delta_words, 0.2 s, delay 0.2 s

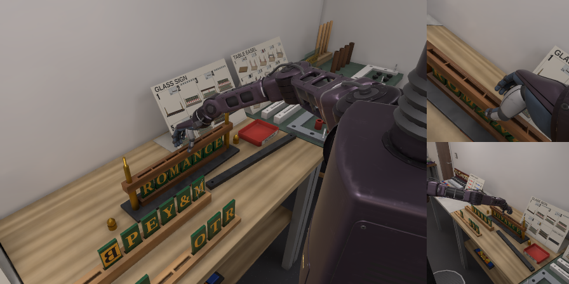R -111 588 806, -15 98 -16, -82 -3 57, 40, tips 13 13 105, 17 66 105, 3 66 105, -10 67 103, -23 67 91. Base. Camera 729, -1 58 82, 100 1 0

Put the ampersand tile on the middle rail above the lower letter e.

R up 2 near 1 tipaway 0 close 1t500500500i500501500m500500501r500500500l500500500 B500500500
